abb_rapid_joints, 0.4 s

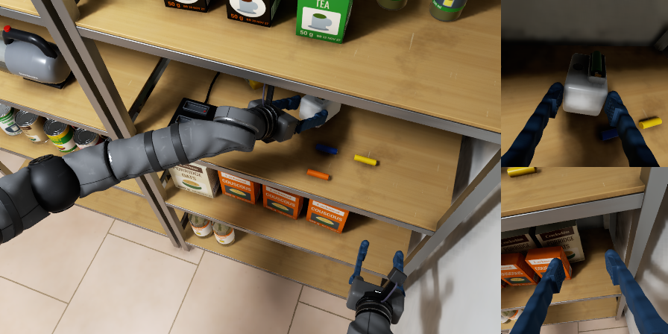R joints 46 55 -80 91 -3 -28 -87, 668 -301 778, 84 21 -50, 23 -97 0, 57. L joints 60 4 -58 59 31 -58 -114, 824 -17 918, 81 -18 -56, -14 -98 12, 59. Camera 280 -268 1722, 39 30 -87, 55 -83 -4
T_ROB_R: MoveAbsJ [46.3,54.7,-80.4,91.1,-3.2,-27.9,-86.8], vmax, fine, tool0;
T_ROB_R: g_MoveTo 57.4;
T_ROB_L: MoveAbsJ [59.9,4.2,-58.4,58.7,31.0,-58.0,-113.9], vmax, fine, tool0;
T_ROB_L: g_MoveTo 58.6;

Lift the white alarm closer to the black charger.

T_ROB_R: MoveAbsJ [46.3,54.7,-80.4,91.2,-3.1,-28.0,-86.8], vmax, fine, tool0;
T_ROB_L: MoveAbsJ [50.4,-2.9,-56.0,70.1,14.4,-92.8,-83.6], vmax, fine, tool0;
T_ROB_L: g_MoveTo 45.8;
